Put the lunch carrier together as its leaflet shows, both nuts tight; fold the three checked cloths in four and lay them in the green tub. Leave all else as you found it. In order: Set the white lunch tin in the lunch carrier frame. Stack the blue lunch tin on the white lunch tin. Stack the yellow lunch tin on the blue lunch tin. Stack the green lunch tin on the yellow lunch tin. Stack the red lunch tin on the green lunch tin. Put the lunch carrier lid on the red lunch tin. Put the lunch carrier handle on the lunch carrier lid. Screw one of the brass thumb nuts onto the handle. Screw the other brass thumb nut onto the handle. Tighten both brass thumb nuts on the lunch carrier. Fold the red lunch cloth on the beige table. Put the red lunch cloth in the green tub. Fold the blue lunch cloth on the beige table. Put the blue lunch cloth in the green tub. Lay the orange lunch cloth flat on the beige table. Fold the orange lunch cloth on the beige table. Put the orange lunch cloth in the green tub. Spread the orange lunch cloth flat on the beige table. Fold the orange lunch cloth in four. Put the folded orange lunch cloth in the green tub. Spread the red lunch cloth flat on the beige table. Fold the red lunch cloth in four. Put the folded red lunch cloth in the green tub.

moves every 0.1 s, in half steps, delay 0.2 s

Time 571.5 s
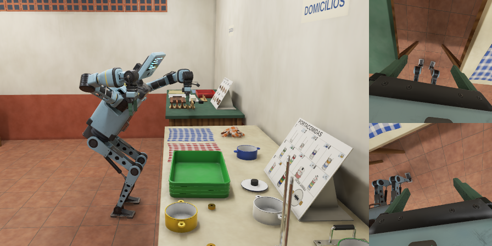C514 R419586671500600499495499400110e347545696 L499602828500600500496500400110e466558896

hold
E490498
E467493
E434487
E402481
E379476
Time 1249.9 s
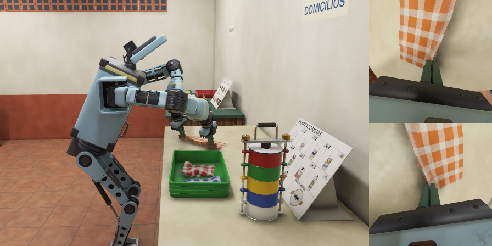C514 R536630653524593528560463570002e488552575 L493630691525593529440538430002e479527732

R495504493 L495506491502500498500e504520498
R496504496502500498500
hold
hold
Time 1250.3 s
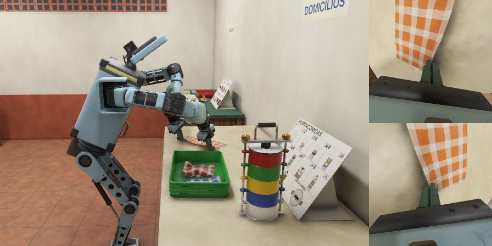C514 R534632650527591531559459569002e485553571 L491633688527591532441542431002e480533729

hold
R498498498500500500531 L498496498500500500531
R496494496 L496494496
L496496496
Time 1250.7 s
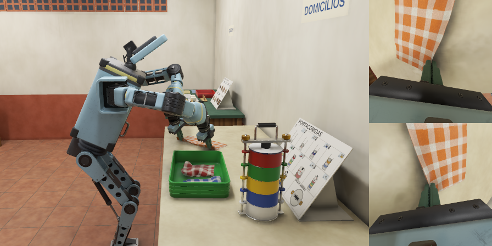C514 R534632650528591532559458569002e485553571 L491633688527591532441542431002e480533729

R498498498
R498498498 L498498498
R496492496 L496492496
R493484491 L491484491
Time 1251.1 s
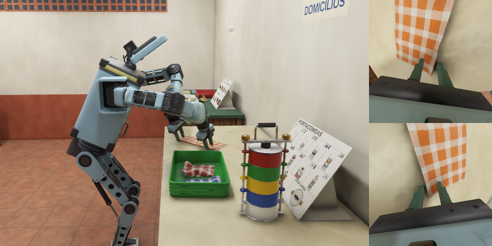C514 R533631650528591532559458569033e485553570 L490632687527591532441542431033e480532728

R489478487 L489478489
R487474487 L487472487
R488472485498502502527 L489470487500502500527
R485472486498506504500 L497474492498508504500
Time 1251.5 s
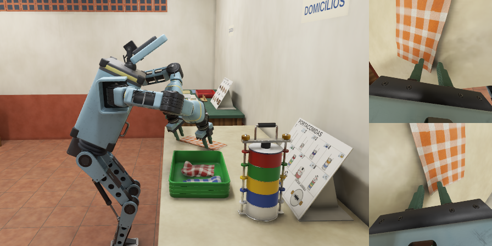C514 R532628648528591532559458569033e483551566 L488628685527591532441542431033e479530728

R485476490497512508500 L508478501495514506500
R486484497497520512500 L523484512493520509500
R488488503494524516500 L536488520493526511500
R489492505494528517500 L541492526491528513500
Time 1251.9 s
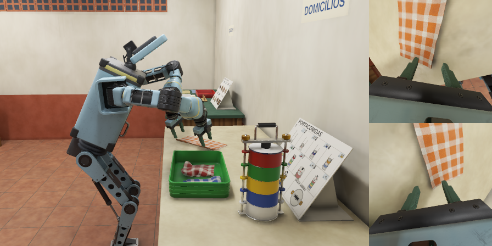C514 R529622645526592529565461565060e482548565 L488623684527592528434539435060e479527733

R489494505494530517500e514484524 L543494529490530515500e495496570
R487494505494530517500 L543494529490532515500
R488492503494530517500 L543492529488532515500
R487494505494530517500 L541492530488532515500
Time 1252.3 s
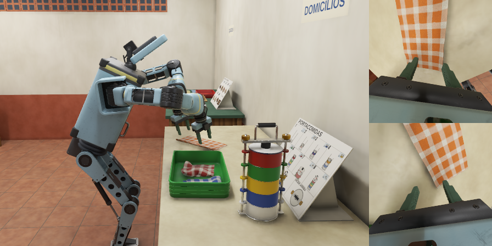C514 R526620646519596520582473550060e484545569 L497621690522596516418527449060e478526748

R487494507492530517500 L543492531491532513500
R487492507492530517500 L541494528491530513500
R487492505494530517500 L539494528490530515500
R487494507496532516500 L540492526491532513500
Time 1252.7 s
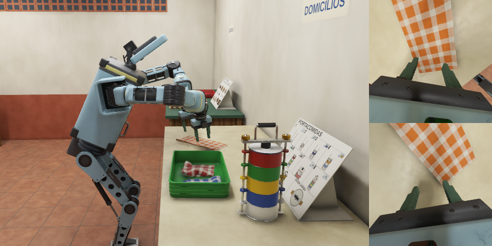C514 R523619647510599512594486531060e487544574 L507619696513599503406513469060e476530760

R487496513497532514525 L538494522491532511525e498518518
R488498521499532510500e510492523 L535498510491532509500
R489500525501534506500 L530502501493534507500
R491502529504532502500 L527504491493536505500
